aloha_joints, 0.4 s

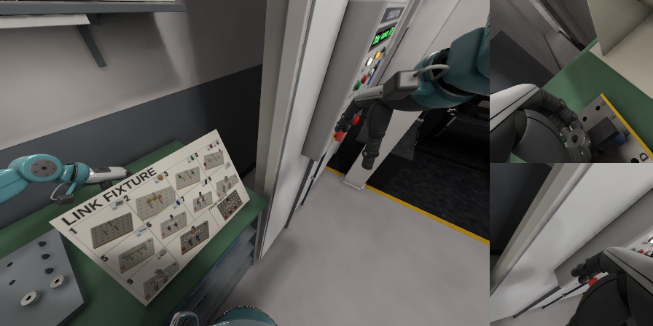R joints 89 48 -44 131 74 -115 68, 405 -208 358, 0 0 -100, 100 0 0, 96, tips 15 -12 123, 21 106 124, 4 106 125. L joints 31 77 -37 95 95 -48 -30, 461 422 87, 0 0 -100, -82 57 0, 19, tips 17 -31 124, 24 -65 125, 6 -64 124. Torso joints 356. Base. Camera 134 2 556, 72 2 -69, 3 -100 0
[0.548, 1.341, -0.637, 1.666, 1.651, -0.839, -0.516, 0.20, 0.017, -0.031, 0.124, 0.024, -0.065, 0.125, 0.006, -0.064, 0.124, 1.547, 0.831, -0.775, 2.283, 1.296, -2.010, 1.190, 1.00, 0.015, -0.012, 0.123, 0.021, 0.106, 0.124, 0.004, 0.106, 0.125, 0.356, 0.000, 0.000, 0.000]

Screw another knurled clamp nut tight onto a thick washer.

[0.830, 1.056, -0.649, 1.224, 1.803, -1.487, -1.437, 0.03, 0.017, -0.058, 0.113, 0.021, -0.049, 0.120, 0.005, -0.052, 0.120, 1.547, 0.833, -0.773, 2.285, 1.298, -2.010, 1.190, 1.00, 0.015, -0.012, 0.123, 0.021, 0.106, 0.124, 0.004, 0.106, 0.125, 0.356, 0.000, 0.000, 0.000]
